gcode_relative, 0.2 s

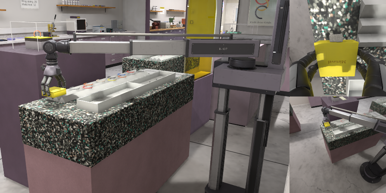R 650 -881 944, 0 0 -100, -100 -1 0, 89, tips 18 -55 148, 18 50 147, -18 50 147, -18 -54 147. Camera 1700 317 1362, -83 -48 -28, -51 86 1

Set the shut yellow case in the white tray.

G91 G1 X-3.6 Y4.4 Z-0.1 A0.0 B0.0 C0.0 S73.5
